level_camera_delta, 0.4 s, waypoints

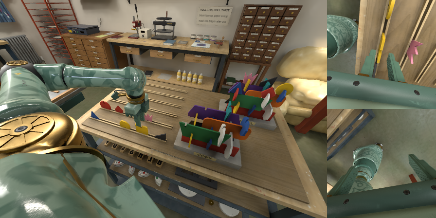R 413 229 -88, 0 100 0, 69 0 -72, 110. L -105 416 396, 0 100 0, 36 0 93, 26. Base. Head 46 41. Camera 522, 0 66 76, 100 0 0

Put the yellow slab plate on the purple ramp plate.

R500500500 L500543499500500500496 B500500500
